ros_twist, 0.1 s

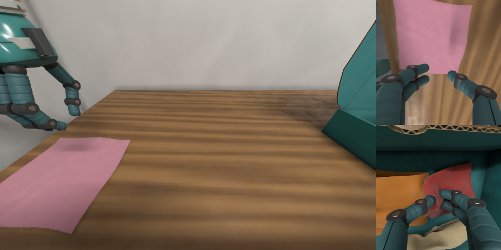R 348 -570 836, 1 25 -97, 0 97 25, 9, tips 0 -15 144, 12 11 145, -12 12 145. L 402 237 933, 0 0 -100, 100 0 0, 32, tips 0 25 145, 12 -24 146, -12 -24 146. Base. Head 0 35. Camera 196 0 1055, 82 0 -57, 0 -100 0

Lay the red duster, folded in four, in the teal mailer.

right_twist: {linear: {x: 0.000, y: -0.022, z: 0.004}, angular: {x: 0.00, y: 0.00, z: 0.00}}
right_gripper: {position: 0.033}
right_thumb: {thumb_x: 0.000, thumb_y: 0.000, thumb_z: 0.000}
right_index: {index_x: 0.000, index_y: 0.000, index_z: 0.000}
right_middle: {middle_x: 0.000, middle_y: 0.000, middle_z: 0.000}
left_twist: {linear: {x: 0.000, y: 0.000, z: 0.000}, angular: {x: 0.00, y: 0.00, z: 0.00}}
left_gripper: {position: 0.032}
left_thumb: {thumb_x: 0.000, thumb_y: 0.000, thumb_z: 0.000}
left_index: {index_x: 0.000, index_y: 0.000, index_z: 0.000}
left_middle: {middle_x: 0.000, middle_y: 0.000, middle_z: 0.000}
cmd_vel: {linear: {x: 0.000, y: 0.000}, angular: {z: 0.00}}
head: {pan: 0.00, tilt: 0.00}
